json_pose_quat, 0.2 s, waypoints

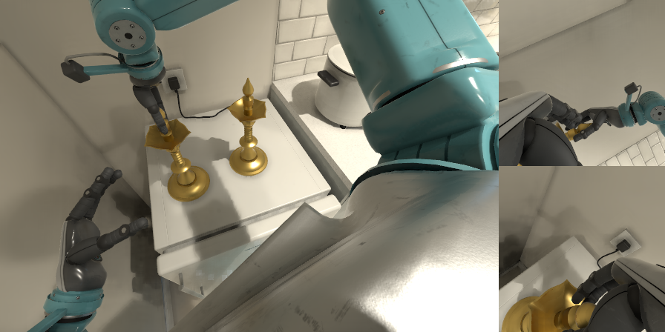R 496 -142 254, -25 8 -97, 92 -29 -26, 34, tips 15 22 125, 23 71 126, 7 71 125. L 347 -6 278, 0 -94 35, -100 0 0, 96, tips 15 12 123, 21 -106 124, 4 -106 125. Base. Head -43 53. Camera 104 -50 561, 44 -40 -80, -68 -74 0
{"right": {"position": [0.496, -0.142, 0.254], "rotation": [0.105, -0.800, -0.586, 0.079], "gripper": 0.034, "thumb": [0.015, 0.022, 0.125], "index": [0.023, 0.071, 0.126], "middle": [0.007, 0.071, 0.125]}, "left": {"position": [0.347, -0.006, 0.278], "rotation": [0.581, 0.405, -0.404, 0.579], "gripper": 0.096, "thumb": [0.015, 0.012, 0.123], "index": [0.021, -0.106, 0.124], "middle": [0.004, -0.106, 0.125]}, "base": [0.000, 0.000, 0.000], "head": [-0.743, 0.929]}

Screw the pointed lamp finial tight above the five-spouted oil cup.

{"right": {"position": [0.495, -0.142, 0.253], "rotation": [0.056, -0.440, -0.888, 0.119], "index": [0.024, 0.072, 0.126], "middle": [0.006, 0.071, 0.125]}, "left": {"position": [0.347, -0.006, 0.279], "rotation": [0.582, 0.407, -0.406, 0.575]}, "head": [-0.726, 0.920]}
